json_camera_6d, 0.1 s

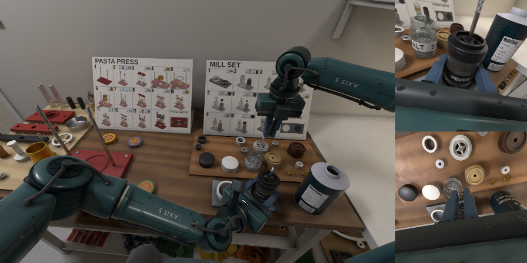R 219 2 535, 0 76 64, 100 5 -7, 11. L 189 159 492, 75 -27 60, 65 49 -59, 51. Base. Camera 493, 0 -77 -64
{"right": {"position": [0.219, 0.002, 0.535], "rotation": [0.088, -0.642, 0.762, 0.996, 0.054, -0.069], "gripper": 0.011}, "left": {"position": [0.189, 0.159, 0.492], "rotation": [0.131, -0.831, -0.541, 0.647, 0.485, -0.588], "gripper": 0.051}, "base": [0.000, 0.000, 0.000]}

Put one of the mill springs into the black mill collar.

{"right": {"position": [0.206, 0.024, 0.481], "rotation": [0.088, -0.635, 0.768, 0.996, 0.054, -0.069], "gripper": 0.000}, "left": {"position": [0.189, 0.159, 0.492], "rotation": [0.131, -0.832, -0.540, 0.647, 0.484, -0.589], "gripper": 0.041}, "base": [0.000, 0.000, 0.000]}
